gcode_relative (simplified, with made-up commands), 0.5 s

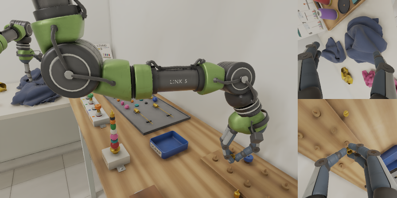R 312 -600 67, -3 9 -100, -29 95 9, 0, tips 0 -8 144, 12 11 147, -12 6 146. L 520 466 149, 49 27 -83, -80 -25 -55, 126, tips 0 75 145, 12 -74 147, -12 -74 147. Base. Camera -157 -542 419, 84 37 -40, 41 -91 1

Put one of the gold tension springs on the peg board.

T1 G91 G1 X0.2 Y-1.0 Z-15.4 A0.0 B0.0 C0.0 S0.1
